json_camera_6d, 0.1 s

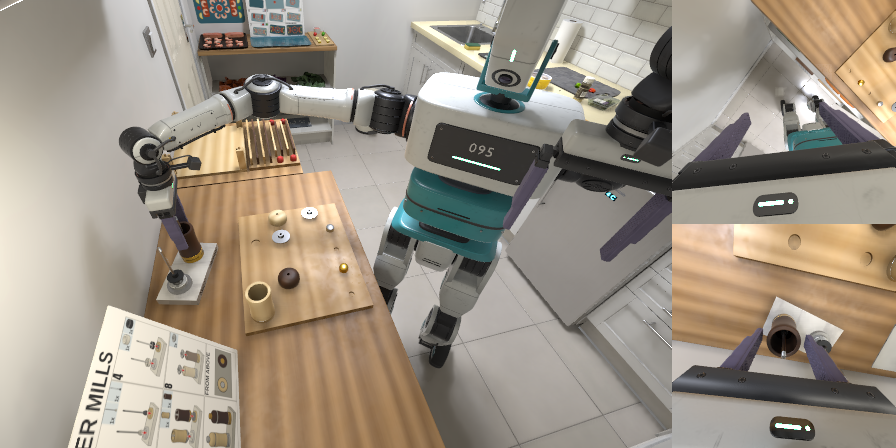R -401 23 805, -4 70 71, 30 69 -66, 77. L 342 16 476, -4 70 71, -90 -34 28, 128. Base. Camera 719, 4 -70 -71
{"right": {"position": [-0.401, 0.023, 0.805], "rotation": [0.954, -0.188, 0.234, 0.298, 0.691, -0.659], "gripper": 0.077}, "left": {"position": [0.342, 0.016, 0.476], "rotation": [-0.439, 0.629, -0.642, -0.898, -0.338, 0.283], "gripper": 0.128}, "base": [0.000, 0.000, 0.000]}

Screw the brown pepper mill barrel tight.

{"right": {"position": [-0.401, 0.023, 0.805], "rotation": [0.844, -0.360, 0.397, 0.535, 0.619, -0.575], "gripper": 0.044}, "left": {"position": [0.342, 0.016, 0.476], "rotation": [-0.439, 0.629, -0.642, -0.898, -0.338, 0.283], "gripper": 0.128}, "base": [0.000, 0.000, 0.000]}
